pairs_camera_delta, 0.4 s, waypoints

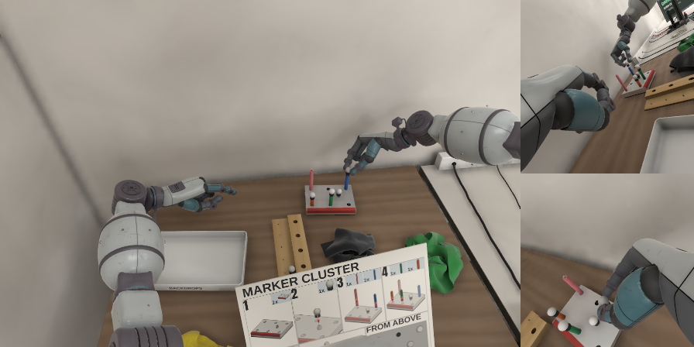R 298 -21 1217, -59 78 21, -31 -45 84, 4, tips 20 39 153, 24 74 155, 9 54 85. L -146 100 1123, 47 45 76, -70 71 2, 0, tips 44 -96 117, 40 -136 150, 8 -50 80. Base. Camera 931, -6 -74 -66

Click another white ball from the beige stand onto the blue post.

R: position x=+0 y=+0 z=+2 grip=-4 thumb thumb_x=+0 thumb_y=+4 thumb_z=-1 index index_x=+0 index_y=-4 index_z=-1 middle middle_x=+0 middle_y=+0 middle_z=-1 | L: position x=+0 y=-1 z=+0 thumb thumb_x=+0 thumb_y=+0 thumb_z=+0 index index_x=+0 index_y=+0 index_z=+0 middle middle_x=+0 middle_y=+0 middle_z=+0 | base forward=+0 left=+0 turn_left=+0.0
